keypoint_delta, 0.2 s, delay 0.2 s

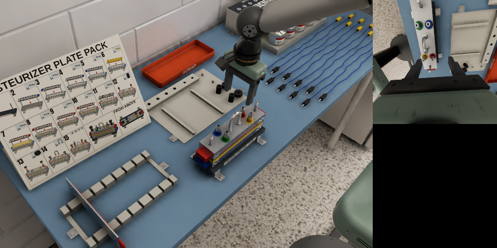R 172 664 737, 0 100 0, -70 0 72, 68. Base. Camera 1724, 3 73 68, 100 -4 0

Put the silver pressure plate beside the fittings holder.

R496511460499500500499501499 B500500500
